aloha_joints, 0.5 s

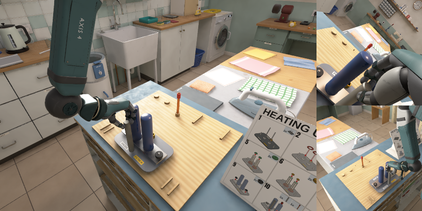R joints 0 66 138 -75 -2, 432 16 181, 23 -2 -97, 97 3 23, 15, tips 15 32 124, 24 60 126, 6 63 126. Torso joints 971. Base. Camera 204 -392 592, 55 58 -60, 72 -69 -2
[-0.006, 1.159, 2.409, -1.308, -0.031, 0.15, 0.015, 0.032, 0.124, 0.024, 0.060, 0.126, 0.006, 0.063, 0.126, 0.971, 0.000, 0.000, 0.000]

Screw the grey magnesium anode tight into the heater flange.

[-0.007, 1.170, 2.402, -1.313, -0.030, 0.14, 0.015, 0.032, 0.124, 0.024, 0.060, 0.125, 0.006, 0.064, 0.126, 0.971, 0.000, 0.000, 0.000]
